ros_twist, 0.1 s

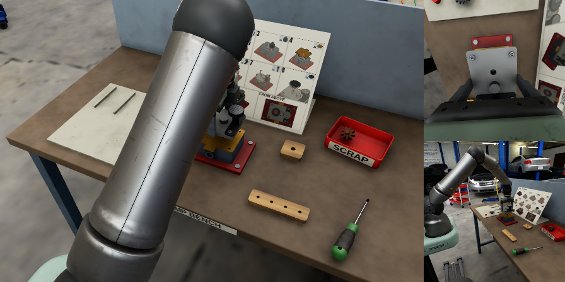R 600 72 122, 0 0 -100, 100 -1 0, 96. Camera -47 -217 741, 64 31 -70, 43 -90 -1

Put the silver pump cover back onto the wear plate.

twist: {linear: {x: 0.003, y: -0.001, z: -0.023}, angular: {x: 0.00, y: 0.00, z: 0.00}}
gripper: {position: 0.086}
